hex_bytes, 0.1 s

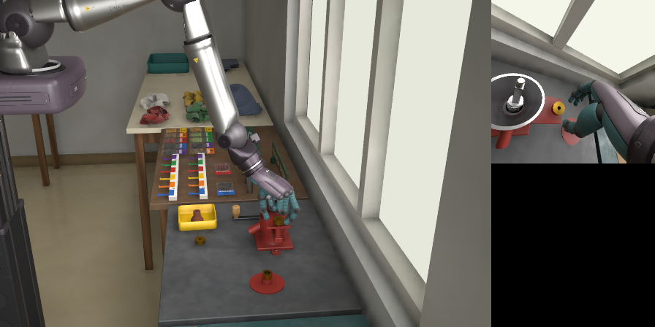R 80 615 1143, 0 100 -1, 95 -1 -31, 38, tips 15 20 124, 24 73 126, 7 74 125, -10 40 66, -22 39 60. Base. Camera 751, 0 38 92, 100 0 0

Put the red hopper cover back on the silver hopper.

75C7F286980580972C9A2800800800800800800800800800800800800800800800800800800
